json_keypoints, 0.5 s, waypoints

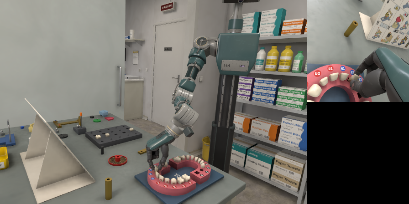R 628 -221 70, 1 0 -100, 47 -88 0, 2, tips 15 34 124, 16 58 125, 7 45 62, -10 43 56, -22 42 51. Base. Camera 1257 -6 459, -92 -34 -21, -36 93 4
{"arm": {"points": [627.0, -221.0, 189.8, 622.5, -210.8, 69.8, 633.1, -230.6, 69.9], "thumb": [15.2, 34.0, 124.3], "index": [15.9, 57.5, 125.4], "middle": [6.8, 45.4, 62.5], "ring": [-10.0, 43.3, 55.9], "little": [-22.1, 42.0, 51.0]}, "base": [0.0, 0.0, 0.000]}

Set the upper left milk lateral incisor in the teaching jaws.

{"arm": {"points": [627.1, -220.6, 175.6, 623.1, -211.4, 55.7, 632.5, -229.1, 55.6], "thumb": [16.1, 42.1, 122.0], "index": [17.7, 48.9, 122.8], "middle": [6.8, 44.5, 62.8], "ring": [-10.1, 43.5, 55.7], "little": [-21.4, 41.3, 50.9]}}
